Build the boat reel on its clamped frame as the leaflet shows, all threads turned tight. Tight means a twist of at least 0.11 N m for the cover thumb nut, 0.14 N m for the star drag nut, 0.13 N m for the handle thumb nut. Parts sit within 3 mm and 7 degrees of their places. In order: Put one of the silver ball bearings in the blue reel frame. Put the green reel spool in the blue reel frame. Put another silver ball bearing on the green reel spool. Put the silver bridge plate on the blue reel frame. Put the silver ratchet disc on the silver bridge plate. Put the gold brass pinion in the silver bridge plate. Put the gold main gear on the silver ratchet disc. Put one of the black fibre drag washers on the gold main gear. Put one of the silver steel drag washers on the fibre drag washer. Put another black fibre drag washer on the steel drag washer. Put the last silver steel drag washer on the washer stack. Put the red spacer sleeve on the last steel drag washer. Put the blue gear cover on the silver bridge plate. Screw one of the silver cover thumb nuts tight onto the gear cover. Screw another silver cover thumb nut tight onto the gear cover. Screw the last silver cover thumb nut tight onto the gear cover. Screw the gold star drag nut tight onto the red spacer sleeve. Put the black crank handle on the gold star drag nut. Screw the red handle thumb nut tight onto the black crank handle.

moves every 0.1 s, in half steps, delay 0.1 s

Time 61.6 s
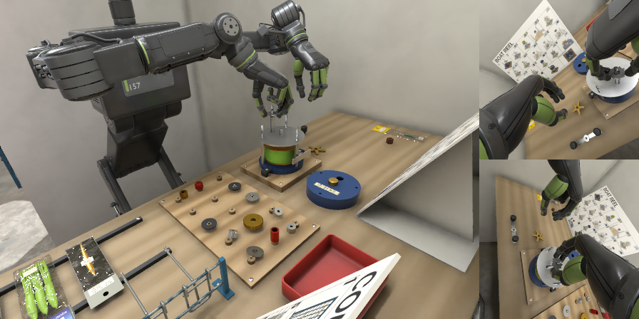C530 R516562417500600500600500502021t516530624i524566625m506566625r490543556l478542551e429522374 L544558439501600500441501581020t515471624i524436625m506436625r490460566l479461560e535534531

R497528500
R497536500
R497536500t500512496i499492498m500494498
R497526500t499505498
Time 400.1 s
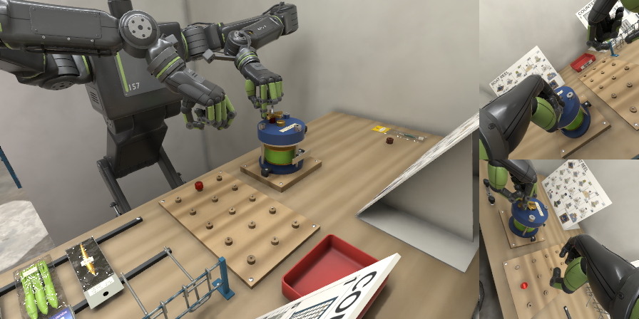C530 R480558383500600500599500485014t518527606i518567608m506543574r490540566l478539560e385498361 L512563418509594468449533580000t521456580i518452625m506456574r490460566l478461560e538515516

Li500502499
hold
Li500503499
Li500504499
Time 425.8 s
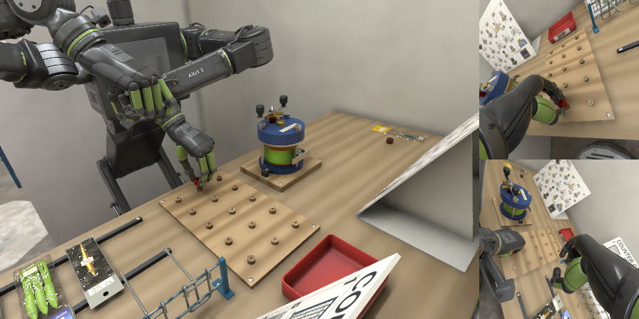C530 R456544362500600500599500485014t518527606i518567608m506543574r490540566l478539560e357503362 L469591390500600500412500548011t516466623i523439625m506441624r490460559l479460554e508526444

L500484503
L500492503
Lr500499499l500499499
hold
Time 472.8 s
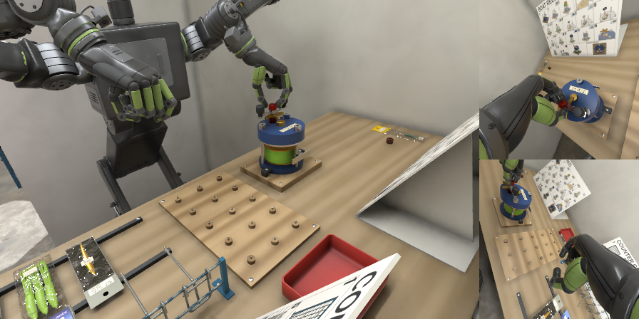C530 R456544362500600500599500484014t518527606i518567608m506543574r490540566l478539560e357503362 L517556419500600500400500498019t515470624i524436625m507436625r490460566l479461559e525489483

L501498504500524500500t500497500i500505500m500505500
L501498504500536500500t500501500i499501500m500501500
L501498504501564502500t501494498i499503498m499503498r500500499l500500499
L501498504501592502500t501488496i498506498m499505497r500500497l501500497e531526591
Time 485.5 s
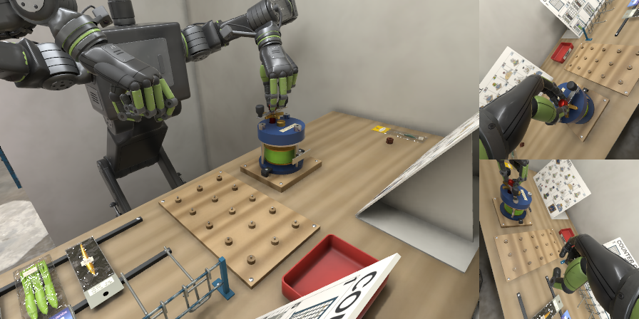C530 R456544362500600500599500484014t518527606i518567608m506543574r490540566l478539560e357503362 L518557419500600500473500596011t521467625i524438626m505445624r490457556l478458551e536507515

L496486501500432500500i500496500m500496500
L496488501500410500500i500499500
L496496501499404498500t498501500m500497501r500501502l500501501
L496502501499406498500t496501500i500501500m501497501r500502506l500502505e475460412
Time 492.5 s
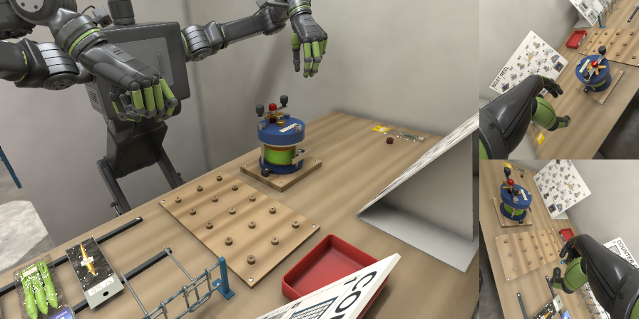C530 R456544362500600500599500485014t518527606i518567608m506543574r490540566l478539560e357503362 L541543447499600500472500596050t515486624i523421626m507420625r490460566l478461559e530516542

L487502485499484498500t500490500i500510500m500509500e501486492
L472504468499468498500t500488500i500512500m500512500
L455506451499452498500t500492500i500507500m500508500
L444510440497440500500t500494499i500503499m500502499
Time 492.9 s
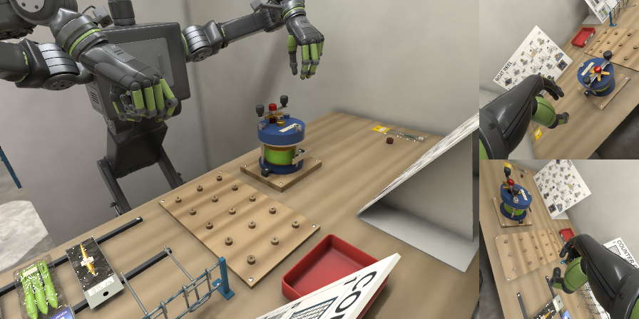C530 R456544363500600500599500484014t518527606i518567608m506543574r490540566l478539560e357503362 L538544442500600500457500590032t515477624i524431626m507430625r490460566l478461559e531514540

L439512433497434500500t500497500i500502500m500502500
L439512430497432500500t500495499i500504499m500503499e506428372
L441512432500434500500t501488497i499508498m499507498r500500497l501499498e494428363
L444510440500438500500t500497500i500502500m500501500r499500500l501500500
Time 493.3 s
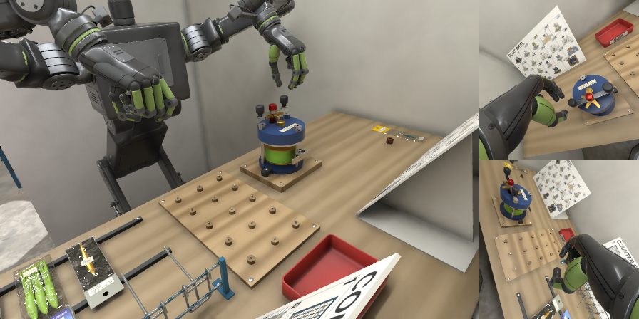C530 R456544362500600500599500484014t518527606i518567608m506543574r490540566l478539560e357503362 L525547428500600500420500560023t515472624i523434625m507433624r490460566l478461559e534501518

L454508454497452500500t501493498i500503499m500503499r500500499l500500499
L470504470497468500500t499507502i501496501m500498502r500500502l500500501
L486502488498482501500l500500501
hold
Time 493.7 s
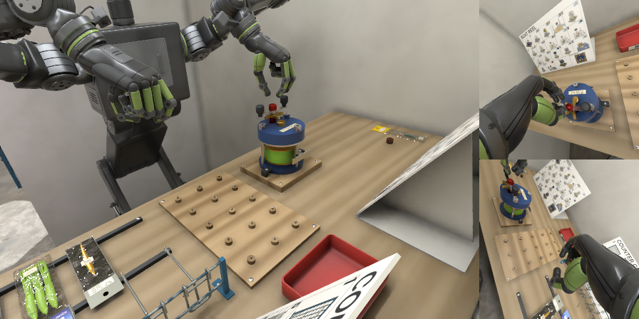C530 R456544362500600500599500485014t518527606i518567608m506543574r490540566l478539560e357503362 L517549419501600500405501531019t515469623i524436625m506435625r490460565l479461559e530493495

L500498503500500500500m500499500
hold
hold
hold
hold
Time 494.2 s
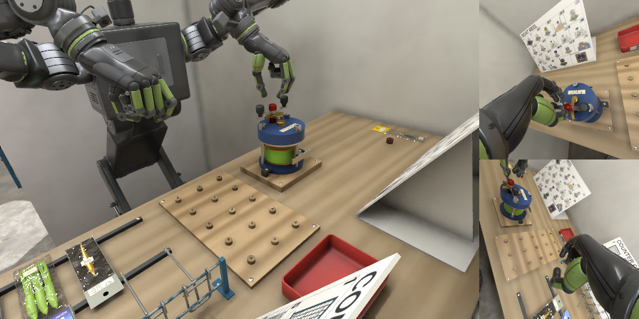C530 R456544362500600500599500484014t518527606i518567608m506543574r490540566l478539560e357503362 L517549418500600500405501530025t515473624i524434625m506433625r490460566l479461559e529492493

hold
L501498504
hold
L501498504
hold
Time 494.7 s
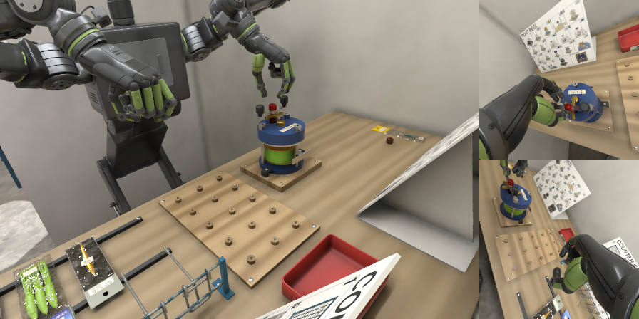C530 R456544362500600500599500484014t518527606i518567608m506543574r490540566l478539560e357503362 L517549419500600500405501530025t515473624i524434625m506433625r490460566l479461559e530492493

hold
L498516501
L498532501501500502500
L500534503
L500528503
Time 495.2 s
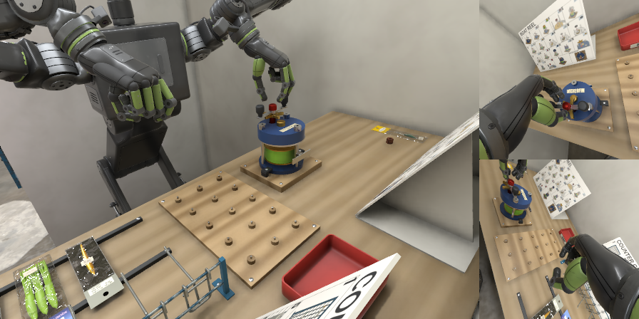C530 R456544362500600500599500484014t518527606i518567608m506543574r490540566l478539560e357503362 L517553419500600500405500530025t515473624i524434625m506433625r490460566l479461559e530494493

hold
L498504501
hold
L500498503
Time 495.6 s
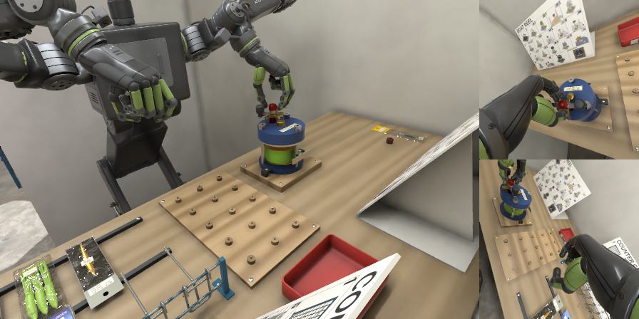C530 R456544362500600500599500485014t518527606i518567608m506543574r490540566l478539560e357503362 L517557419500600500405500530025t515473624i524434625m506433625r490460566l479461559e531496492

Lt500494500i500505500m500506500
Li500510500m500510500
Lt500494500i500505500m500505500
Lt500495500i500502500m500505500
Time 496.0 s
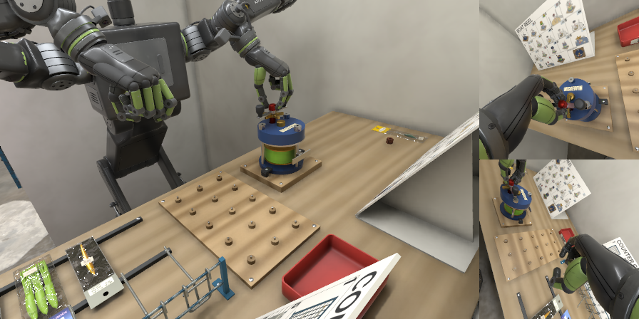C530 R456544362500600500599500485014t518527606i518567608m506543574r490540566l478539560e357503362 L517557419500600500405500530014t515469625i524439626m506440625r490460566l479461559e531496492

Lt501494498i499502499m500502499
Lt502486495i498507498m500506497r500500497l500500498
L498498501500504500500t502483494i498509497m500507496l501500497
L501498502500524500500t502485495r500500497e504500522
L501498502500544500500t502484495i498510497r500500497l501499497
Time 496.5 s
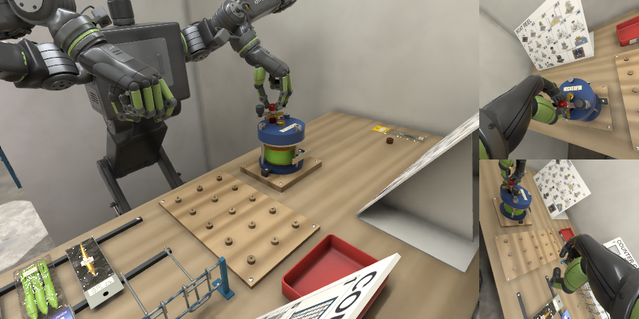C530 R456544362500600500599500484014t518527606i518567608m506543574r490540566l478539560e357503362 L517557419500600501406500534011t515466624i524439625m506441625r490460563l479461557e531496492

L501496502499552498500r500500497
L501498502498556501500r500500497l500500498
L500498500498556501500t499482493i499511496m500506497r500500497l500500498
L497498500500556500500t497479492i499512496l500500498
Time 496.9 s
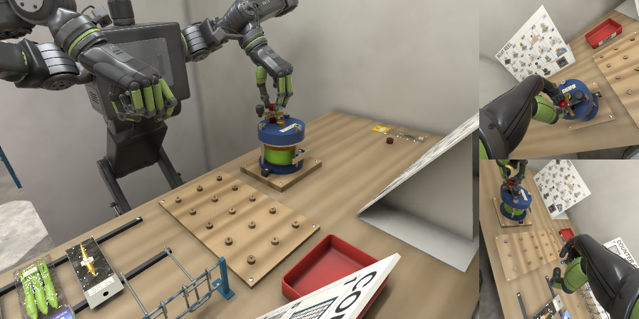C530 R456544362500600500599500485014t518527606i518567608m506543574r490540566l478539560e357503362 L518557419499600500426500567011t519467624i523439626m506444624r490460560l479460554e534499502

L497498500500556500500t496477491i498514495m500506497r500499497l500499498e505518541
L496498498500556500500t495477491l500499498
L494498499500556500500m500505498
L494498499500552500500m500503499r499499499l500499499
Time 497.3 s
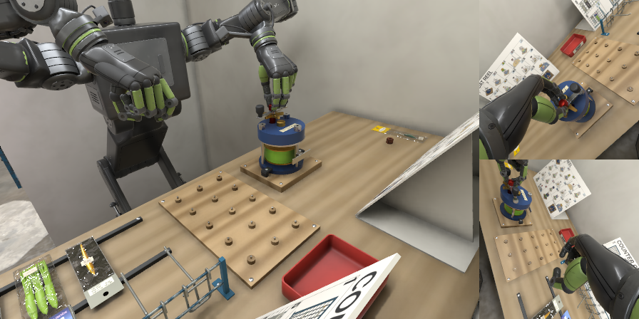C530 R456544363500600500599500485014t518527606i518567608m506543574r490540566l478539560e357503362 L518557419500600500460500591009t518466624i524438626m506446623r490459557l478459552e535504512

L493496497498532501500
L492496499498512501500
Lt501479492i498516494m499500500r500498499
hold
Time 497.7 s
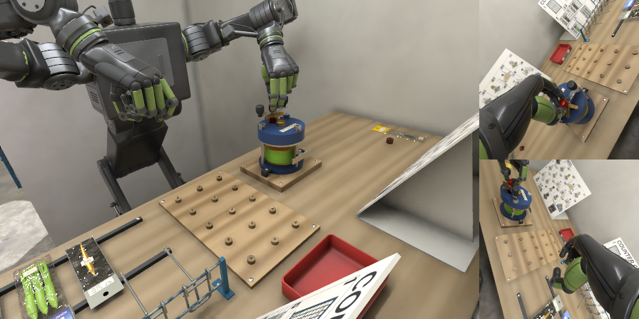C530 R456544363500600500599500485014t518527606i518567608m506543574r490540566l478539560e357503362 L518557419500600499478501598007t514465624i524438626m506447623r490458556l478458551e536507516

Lt501484494i498512496m500499500r500499500
L494498499501496502500t500495498i498504499m501500500r500501500
L496496501503494500500t500501500i499499500m501499500
L496492501t500503500i500497500m500497500r500501500
L497484500500498500500t500505500i500495500m500495500
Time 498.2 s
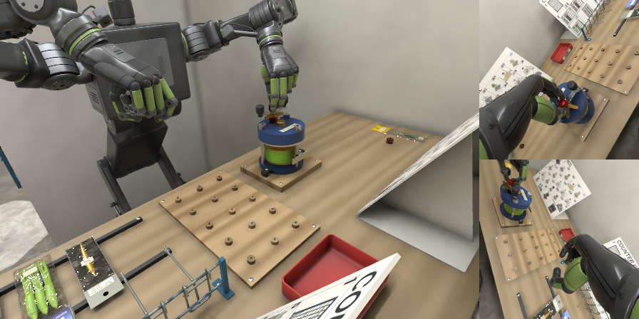C530 R456544362500600500599500484014t518527606i518567608m506543574r490540566l478539560e357503362 L518557419500600500476500597010t514466624i524436626m506447623r490458556l478458551e536507515

L496472501t501508500i500494499m500487501r500501504l500502504
L497462502t501506500i500497499m501487501l500501503
L500452503m500492502r500501507l501502505
L507452510i500501500l500500503e493480507
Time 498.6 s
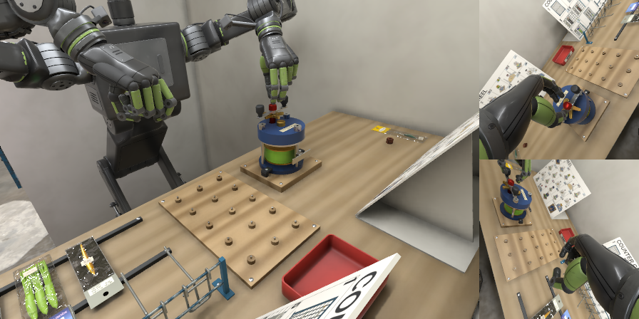C530 R456544362500600500599500484014t518527606i518567608m506543574r490540566l478539560e357503362 L518550419500600499475501597026t515474624i524432625m506433624r490459560l478460554e536505515

L527462534t500500501m500500501r500501504l500500503
L549476561501498502500r500500502l500500502
L561488577501496502500r500500502
L564494582l501500501
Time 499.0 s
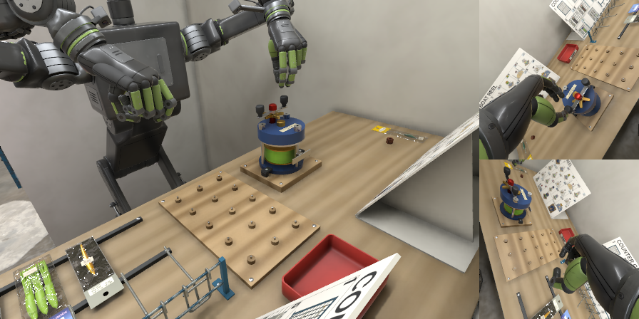C530 R456544362500600500599500484014t518527606i518567608m506543574r490540566l478539560e357503362 L525543427499600500474500597027t515474625i524432625m506433625r490460565l478460558e534505523

L562496579502498499500l501500501
L556496570502496499500
L546496556l500501501
L530498538
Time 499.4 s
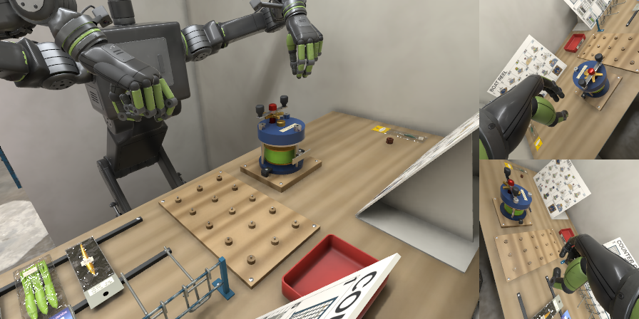C530 R456544363500600500599500484014t518527606i518567608m506543574r490540566l478539560e357503362 L538543444500600499472500596027t515474625i524432625m506433625r490460566l479460559e531514538

L514498519
hold
hold
hold
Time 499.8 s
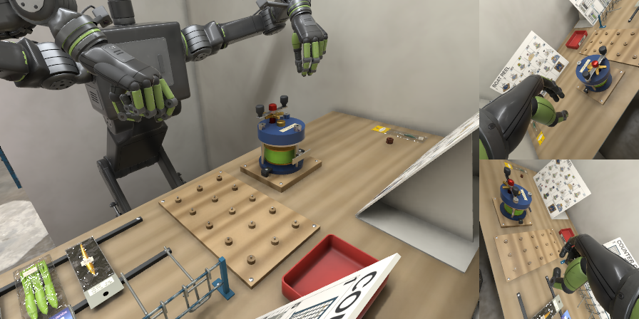C530 R456544362500600500599500484014t518527606i518567608m506543574r490540566l478539560e357503362 L542543447500600500472500596027t515474625i524432625m506433625r490460566l479461559e530516542

hold
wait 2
L497496500
hold
hold
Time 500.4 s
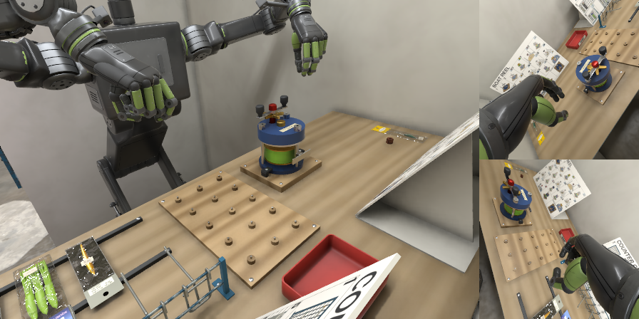C530 R456544362500600500599500484014t518527606i518567608m506543574r490540566l478539560e357503362 L541543447500600500472500596027t515474625i524432625m506433625r490460566l479461559e530516542

hold
hold
hold
hold
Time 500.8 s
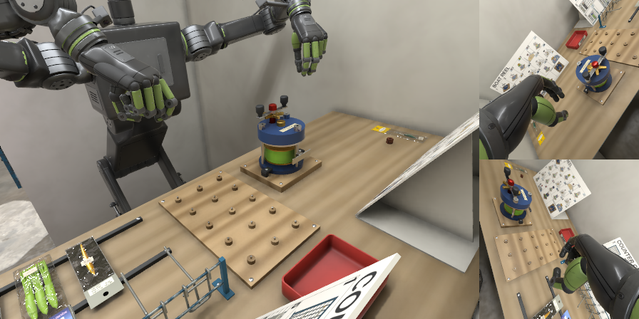C530 R456544362500600500599500485014t518527606i518567608m506543574r490540566l478539560e357503362 L541542447500600500472500596027t515474625i524432625m506433625r490460566l479461559e530516542

hold
hold
hold
hold
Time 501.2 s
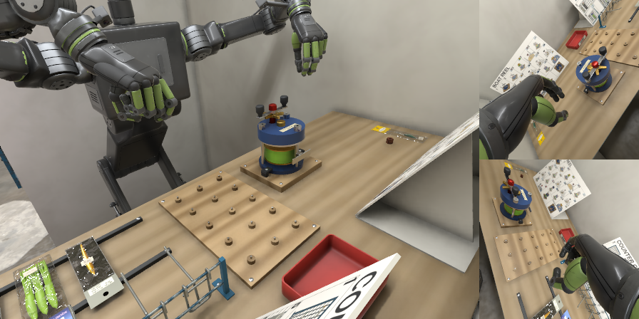C530 R456544362500600500599500484014t518527606i518567608m506543574r490540566l478539560e357503362 L541542447500600500472500596027t515474625i524432625m506433625r490460566l479461559e530516542

done
